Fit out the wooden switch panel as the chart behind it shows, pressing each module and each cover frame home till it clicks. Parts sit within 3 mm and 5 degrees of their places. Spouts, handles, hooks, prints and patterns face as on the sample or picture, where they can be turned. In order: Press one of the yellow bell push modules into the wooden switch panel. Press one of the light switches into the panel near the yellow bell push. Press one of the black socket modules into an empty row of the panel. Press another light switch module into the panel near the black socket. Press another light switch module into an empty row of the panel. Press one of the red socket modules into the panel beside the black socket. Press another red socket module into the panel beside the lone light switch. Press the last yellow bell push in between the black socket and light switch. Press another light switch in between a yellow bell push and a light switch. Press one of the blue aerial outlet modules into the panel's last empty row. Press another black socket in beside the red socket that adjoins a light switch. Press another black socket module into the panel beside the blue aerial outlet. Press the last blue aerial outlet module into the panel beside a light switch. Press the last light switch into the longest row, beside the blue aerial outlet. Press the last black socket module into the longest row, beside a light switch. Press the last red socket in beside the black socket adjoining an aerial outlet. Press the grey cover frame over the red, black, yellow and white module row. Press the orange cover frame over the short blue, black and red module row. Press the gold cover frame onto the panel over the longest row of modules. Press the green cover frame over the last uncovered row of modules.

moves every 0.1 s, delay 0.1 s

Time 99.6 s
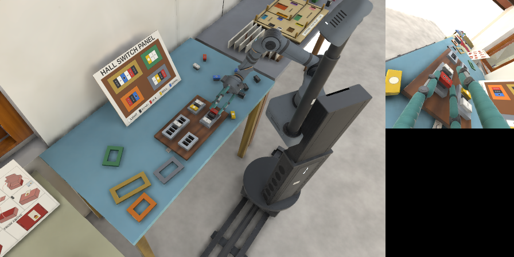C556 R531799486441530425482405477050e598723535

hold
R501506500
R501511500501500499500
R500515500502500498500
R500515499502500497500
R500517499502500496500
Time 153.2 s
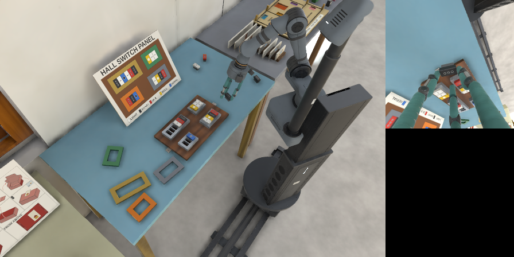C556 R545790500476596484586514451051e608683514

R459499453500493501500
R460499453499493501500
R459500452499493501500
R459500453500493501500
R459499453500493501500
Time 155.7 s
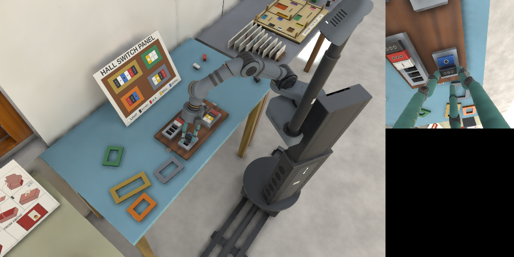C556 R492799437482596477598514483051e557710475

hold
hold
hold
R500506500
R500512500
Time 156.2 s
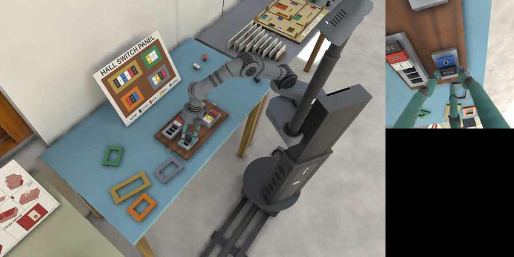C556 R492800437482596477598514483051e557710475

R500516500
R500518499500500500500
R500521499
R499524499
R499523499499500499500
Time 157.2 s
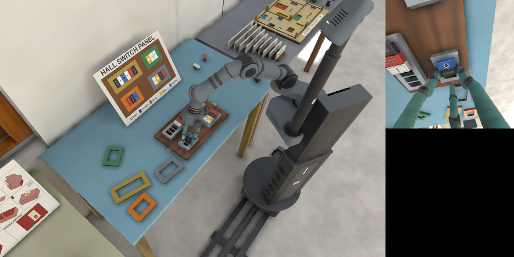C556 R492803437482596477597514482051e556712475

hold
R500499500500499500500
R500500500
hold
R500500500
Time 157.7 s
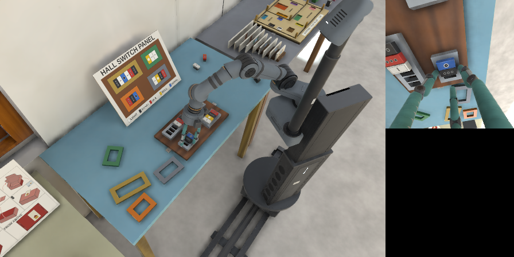C556 R493803437482596477598514483061e556711475

hold
R500499501500500500503
R501492503
R504485507
R512481520
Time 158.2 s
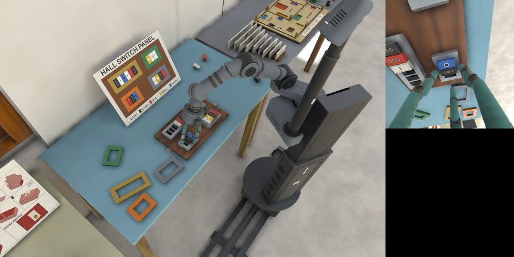C556 R493800438482596477598514483064e558709476

R521483534500499500500e521483528
R527489546500498500500
R530496551500497499500
R531500552
R531501551500498499500
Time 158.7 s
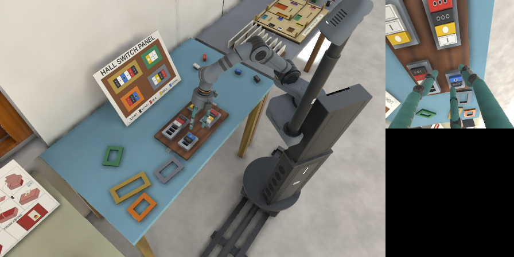C556 R505795459482596477598515486064e568701490

R532500552500497499500
R532500552
R531501552500498499500
R531501551500497499500
R531500551
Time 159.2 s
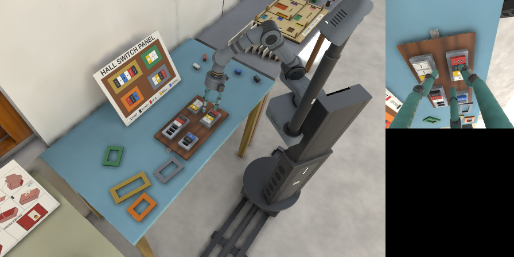C556 R524795491483596476598515490064e586693512

R531500551500498499500
R531500552500498499500
R531501552500498499500
R530500551500498500500e524501527
R531500550500498500500e524502526
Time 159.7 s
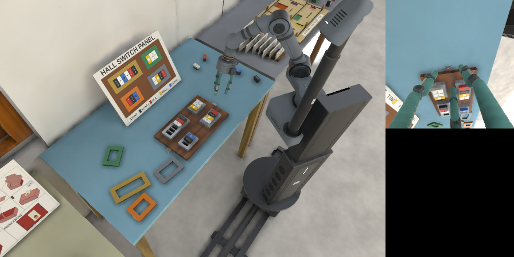C556 R541795519484595475599515494064e600691527

R531500551501498500500e521502525
R530500551501498499500
R530501551500498499500
R530502551500498500500
R531502552500498500500
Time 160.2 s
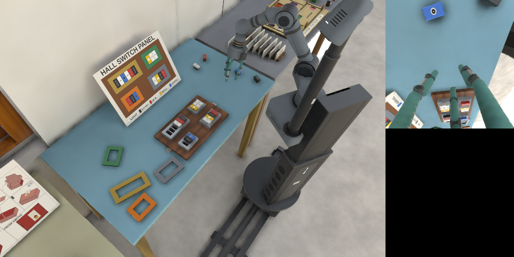C556 R557795548485595474599515498064e611693541

R530505550501498500500
R526512544501498500500
R522517536
R513515522
R505510509
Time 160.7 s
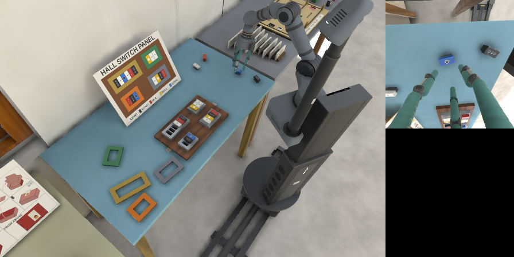C556 R570801569486595473599515501064e616699554

R501505502
R500503500
hold
hold
hold
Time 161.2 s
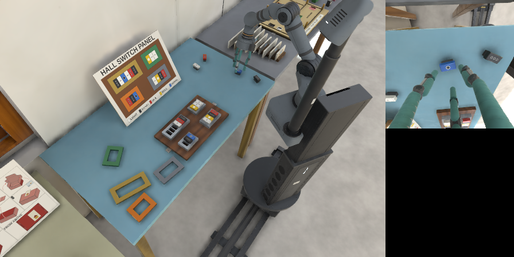C556 R571803570486596474599515501064e615699555

hold
hold
R500503499
R500505499500499500500
R500508499
R500510500
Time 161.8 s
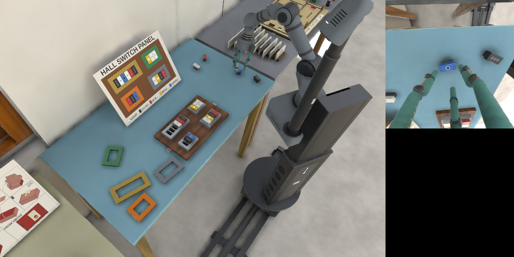C556 R570804569486596474599515502064e615700555

R500509500
R500507500500500500476
R500504500
hold
hold
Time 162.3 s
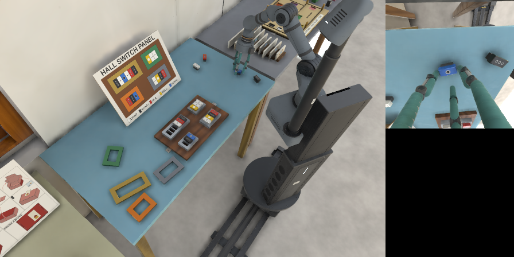C556 R571808569486596474599515502053e614702556

hold
hold
R498493498
R495483495
R487470485500501500500
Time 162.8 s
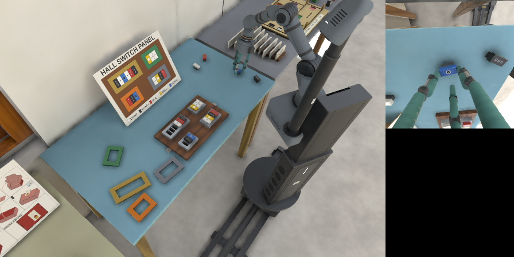C556 R570806569486596474599515502051e614701555

R477462474
R468468463500501499500e490487474
R463481457499502499500
R462493456499502500500
R460498456499502500500
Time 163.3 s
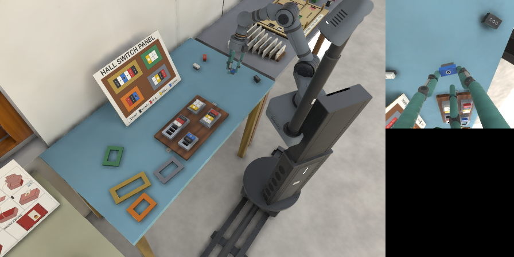C556 R555791551486596475599514498051e610694543

R460500455499502500500
R461500455
R462500455500502501500
R461500456
R461500456500502501500
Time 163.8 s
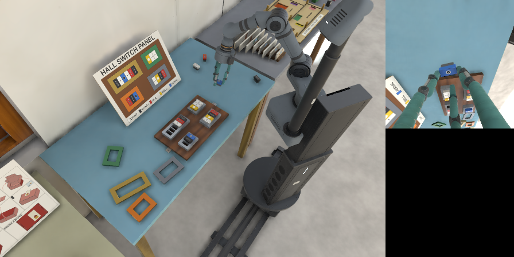C556 R532791524485596475599514495051e593694529

R461500456500502500500
R461500456500502500500
R461500456500502501500
R462500456500502501500e473512475
R462499457499502501500e473514476
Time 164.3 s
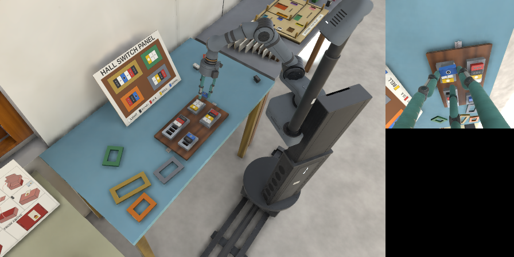C556 R512791502485596475599513491051e579697518

R462499456499502501500e470513473
R461500456500502501500e470514471
R461501456500502501500e470517470
R461500456500502501500e469519468
R462499457500503501500e470521467
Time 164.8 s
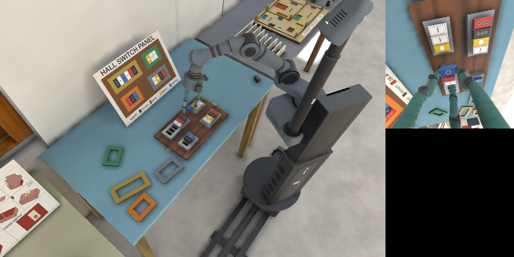C556 R492791478484596475598513488051e562706502

R462500457
R467505462500502501500
R474509471
R485509484
R494507495
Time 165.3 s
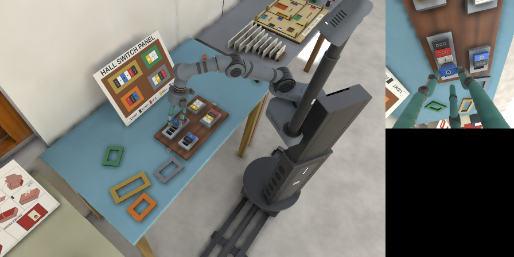C556 R475793457484596476598513485051e546720484

R498504500
hold
R500501499
hold
R500501501
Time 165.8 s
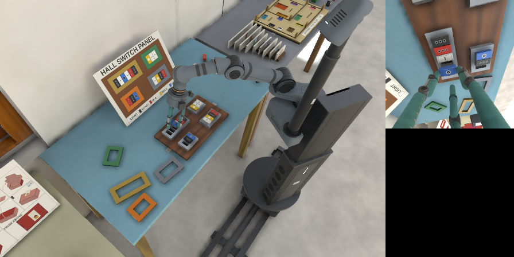C556 R474795457483595476598514485051e545722483

hold
hold
hold
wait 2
R500503501500501500500
R500506501500502501500
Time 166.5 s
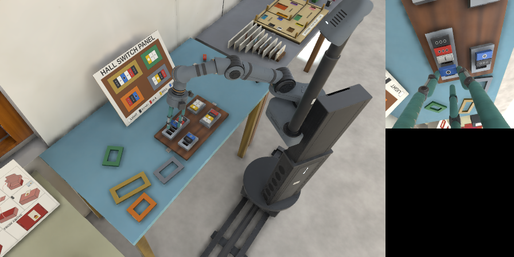C556 R474795457483595476598514485051e545722483

R500507501
R500506501
R500506500
R500506499
R500504500
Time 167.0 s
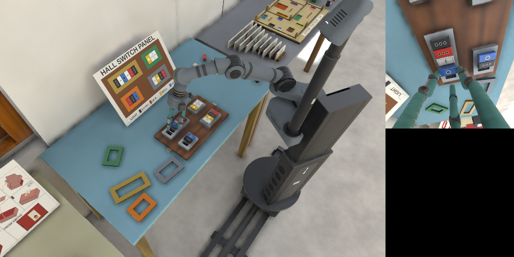C556 R474799457481595476597515483051e545722484

hold
hold
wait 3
R501499499
hold
R501500499500500499500
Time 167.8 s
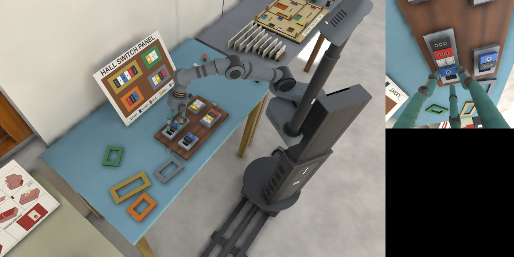C556 R474800457481595476597515483051e545722484

hold
hold
R501506499
R500512499
R500516498499500500500
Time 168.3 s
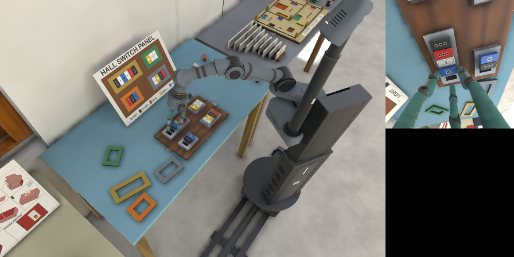C556 R474801457481595476597515483051e545723484

R500518498
R500520497
R500521497
R500524497
R500525497499499499500
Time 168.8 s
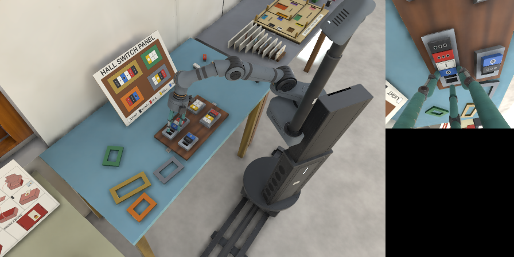C556 R474803457480595476597516482051e544725484

R500518498
R500509498500500497506
R501502499501500497500
R501498499501500498510
R501497499
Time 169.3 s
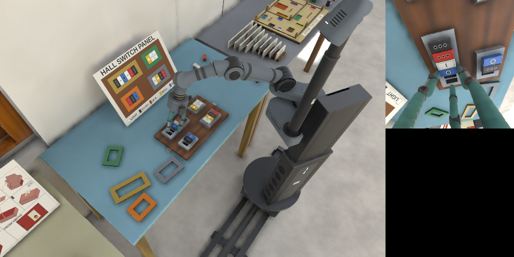C556 R474804457482596477597514483055e545724483

hold
R500500501
Re500503502
hold
hold
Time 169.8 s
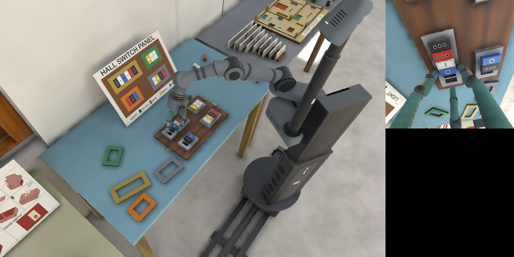C556 R474803457482596477597514483061e545724484

hold
hold
hold
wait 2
R500493501500500500503
R500484503
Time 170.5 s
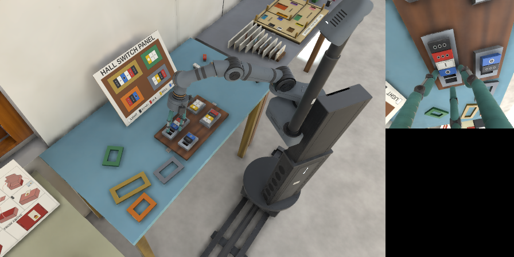C556 R474802457482596477597514483062e545724484

R503474512499500501500
R506470524499501502500
R510479542498502502500
R513492553498503502500
R515499558498503502500e520489543
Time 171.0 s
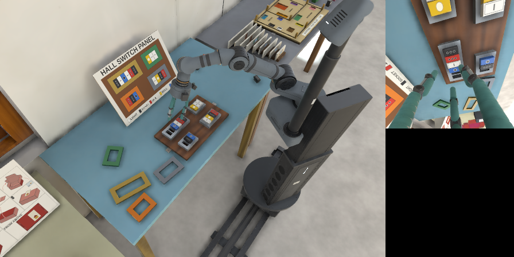C556 R477791471478594475597517480064e550715491

R515500558497502502500
R515499559497503502500
R515500559498503502500
R515500558498503503500
R515500558498503503500
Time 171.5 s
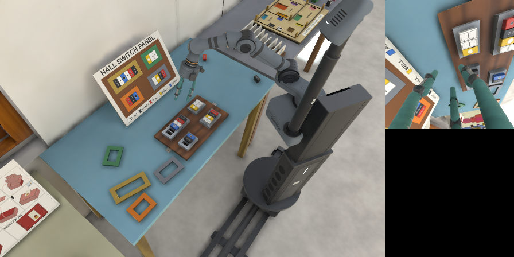C556 R485791506472592472594521473064e563710518

R515500559498503502500
R514500558498503502500
R514500558498503503500e516506535
R515500557498503503500e517509534
R515500559499503503500e514512534
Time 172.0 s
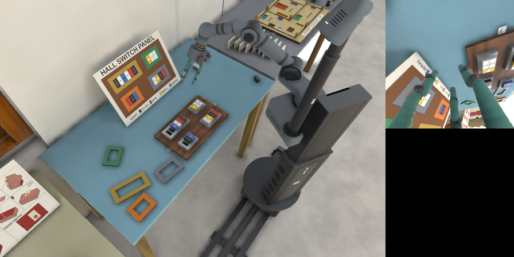C556 R492791535466589471592524468064e570711534

R514500558499503503500
R514500558498504503500
R515502558498504503500
R514507556499503503500
R513513552499502503500
